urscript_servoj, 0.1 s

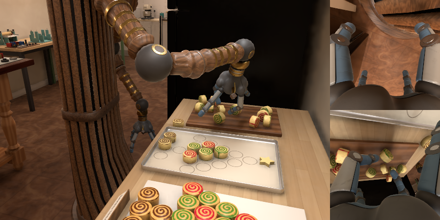R joints 52 59 -97 105 77 -83 -83, 568 -110 992, -17 32 -93, -70 63 34, 54, tips 0 -37 179, 144 0 160, 0 37 179, -143 0 160. L joints -32 -43 5 84 6 -41 86, 66 298 524, -1 0 -100, -47 -88 0, 195, tips 0 110 179, 110 0 179, 0 -110 179, -110 0 179. Torso joints 522. Base. Camera 540 -1284 1442, -19 91 -38, 98 20 0
servoj([0.9086, 1.0300, -1.6953, 1.8358, 1.3498, -1.4418, -1.4556]) # right
rq_move(184) # right
set_thumb([0.000, -0.037, 0.179]) # right
set_index([0.144, 0.000, 0.160]) # right
set_middle([0.000, 0.037, 0.179]) # right
set_ring([-0.143, 0.000, 0.160]) # right
servoj([-0.5612, -0.7575, 0.0917, 1.4627, 0.1009, -0.7133, 1.5022]) # left
rq_move(0) # left
set_thumb([0.000, 0.110, 0.179]) # left
set_index([0.110, 0.000, 0.179]) # left
set_middle([0.000, -0.110, 0.179]) # left
set_ring([-0.110, 0.000, 0.179]) # left
set_torso([0.522])
set_base([0.000, 0.000, 0.0000])

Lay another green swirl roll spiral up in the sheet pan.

servoj([0.9058, 1.0251, -1.6992, 1.8301, 1.3443, -1.4379, -1.4574]) # right
rq_move(183) # right
set_thumb([0.000, -0.038, 0.179]) # right
set_index([0.147, 0.000, 0.157]) # right
set_middle([0.000, 0.038, 0.179]) # right
set_ring([-0.146, 0.000, 0.157]) # right
set_base([0.000, 0.000, 0.0003])
